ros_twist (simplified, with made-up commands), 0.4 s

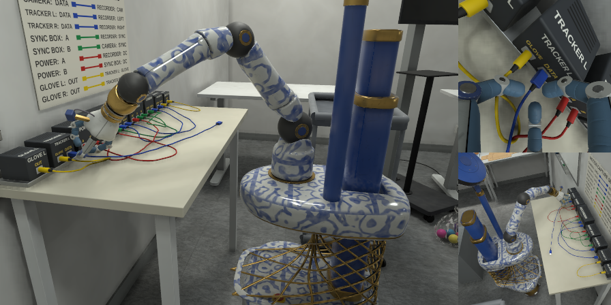R 637 301 842, 70 -3 -72, 25 -93 27, 24, tips 0 -22 133, 17 9 133, -16 10 133. Base. Camera 75 1070 1156, 18 -92 -35, -98 -19 1

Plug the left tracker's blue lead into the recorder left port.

twist: {linear: {x: -0.114, y: -0.090, z: 0.060}, angular: {x: 0.00, y: 0.03, z: -0.48}}
gripper: {position: 0.023}
thumb: {thumb_x: 0.000, thumb_y: 0.006, thumb_z: -0.001}
index: {index_x: 0.000, index_y: 0.000, index_z: 0.000}
middle: {middle_x: 0.000, middle_y: 0.000, middle_z: 0.000}
cmd_vel: {linear: {x: 0.000, y: 0.000}, angular: {z: 0.000}}
